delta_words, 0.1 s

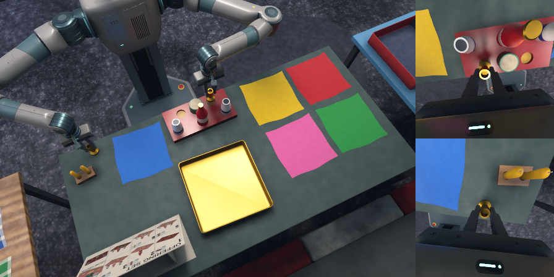R -609 1218 494, 0 100 0, -92 0 -40, 30. L -40 1161 747, 0 100 1, -91 1 -41, 30. Base. Camera 1274, -4 92 40, 100 4 0

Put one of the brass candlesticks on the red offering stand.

R right 0 tipaway 0 close 5 L down 21 tipaway 0 close 5 B500500500
